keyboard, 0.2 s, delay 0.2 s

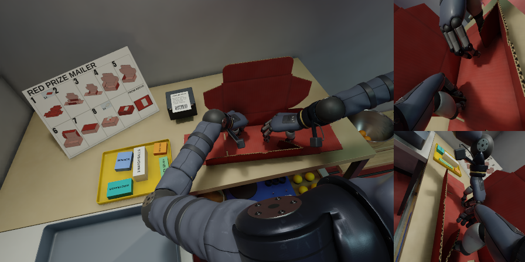R 191 692 532, -7 99 13, -93 -11 35, 41, tips 15 19 124, 21 75 125, 4 75 125, -13 76 121, -28 77 110. L 59 721 600, -8 97 21, -79 7 -61, 0, tips 14 -35 123, 20 -48 125, 4 -48 124, -13 -47 121, -26 -48 109. Base. Camera 739, -10 75 66, 99 13 0

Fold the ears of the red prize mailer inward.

R> d16 r31 w12 k1 e4 j1 x6 thumb 0 4 0 index 0 -2 0 middle 0 -1 0 ring 0 -3 0 little 0 -2 0
